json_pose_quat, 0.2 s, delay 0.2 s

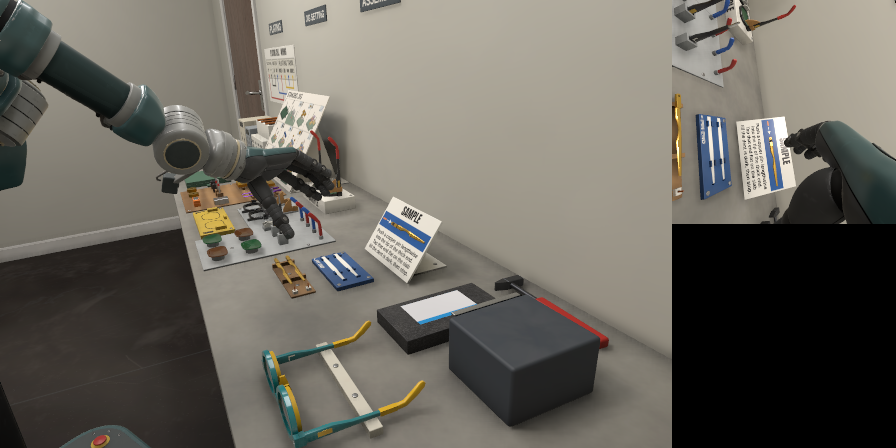R 306 -558 148, 32 -51 -80, 95 24 22, 96, tips 15 -12 123, 21 106 124, 4 106 125, -13 107 122, -28 104 102. Base. Camera -206 -1035 382, 73 59 -35, 60 -79 -7
{"arm": {"position": [0.306, -0.558, 0.148], "rotation": [0.300, 0.608, 0.728, -0.100], "gripper": 0.096, "thumb": [0.015, -0.012, 0.123], "index": [0.021, 0.106, 0.124], "middle": [0.004, 0.106, 0.125], "ring": [-0.013, 0.107, 0.122], "little": [-0.028, 0.104, 0.102]}, "base": [0.000, 0.000, 0.000]}

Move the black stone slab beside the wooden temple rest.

{"arm": {"position": [0.307, -0.596, 0.146], "rotation": [0.300, 0.769, 0.563, -0.038]}}
